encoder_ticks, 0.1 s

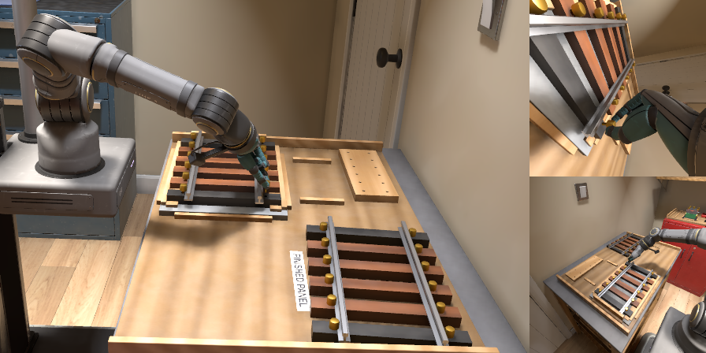R joints 88 50 67 90 2 58 -129, 485 -203 81, 51 -5 -86, 11 99 0, 3, tips 12 29 104, 13 51 105, 6 37 54. Torso joints 464. Base. Camera 421 -1274 578, 5 91 -41, 100 -3 6
3046,2619,2809,3076,2066,2707,579,3,12,29,104,13,51,105,6,37,54,464,0,0,2048

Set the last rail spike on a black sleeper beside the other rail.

3046,2626,2807,3072,2068,2712,578,0,13,35,102,14,43,103,6,37,54,464,0,0,2048
